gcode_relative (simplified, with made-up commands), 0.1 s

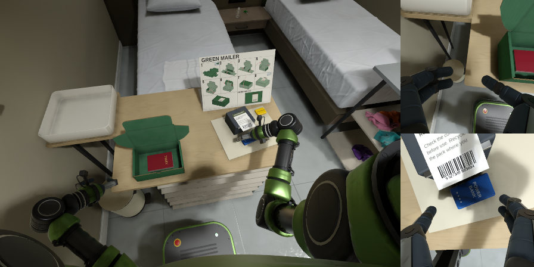R 514 -348 62, 31 6 -95, -4 -100 -8, 116, tips 0 -68 146, 12 66 146, -12 66 147. L 398 346 125, 64 7 -76, 4 -100 -6, 46, tips 0 33 130, 12 -31 130, -12 -31 131. Base. Head -10 58. Camera 100 -12 864, 52 -9 -85, -17 -98 0

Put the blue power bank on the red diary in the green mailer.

T1 G91 G1 X0.4 Y-4.2 Z-0.5 A-0.9 B-1.3 C3.9 S116.5
T2 G91 G1 X0.0 Y0.0 Z0.0 A0.0 B0.0 C0.0 S46.7
